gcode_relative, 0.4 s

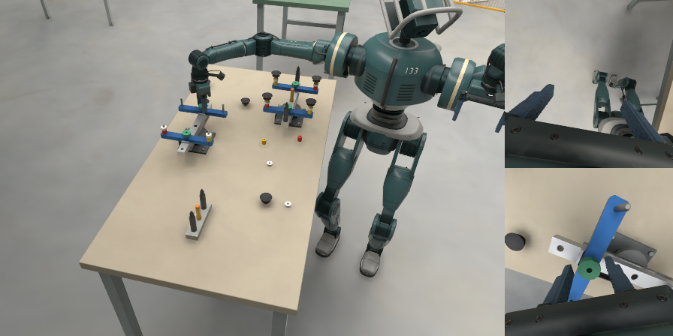R 349 -674 117, 0 -1 -100, 62 79 -1, 52. L 289 300 344, 0 0 -100, 0 -100 0, 110. Base. Camera 1501 198 1065, -65 -36 -67, -49 87 1

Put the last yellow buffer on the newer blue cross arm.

T1 G91 G1 X-5.0 Y7.0 Z27.6 A0.6 B0.6 C0.0 S52.1
